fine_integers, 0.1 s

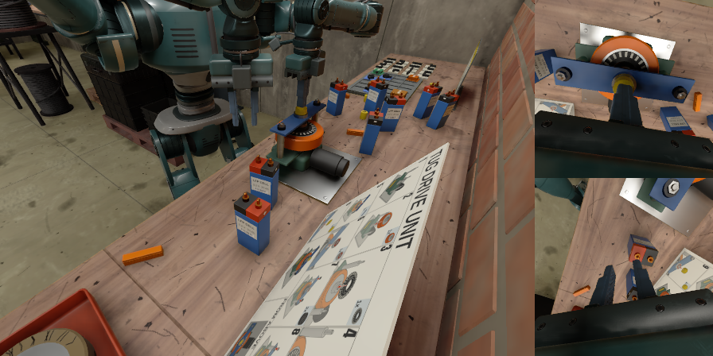R 381 -58 1082, 0 0 -100, 54 84 1, 27. L 330 154 1051, 1 -1 -100, -24 97 -1, 0. Base. Camera 789 -303 1315, -62 46 -64, 59 80 1
38109,-5768,108241,8773,30135,93,2739,32952,15433,105140,-3798,31071,-125,0,0,0,0

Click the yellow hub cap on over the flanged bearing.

38337,-5711,108235,8780,30157,74,2739,32963,15435,103740,-3809,31168,-138,48,2,-1,0
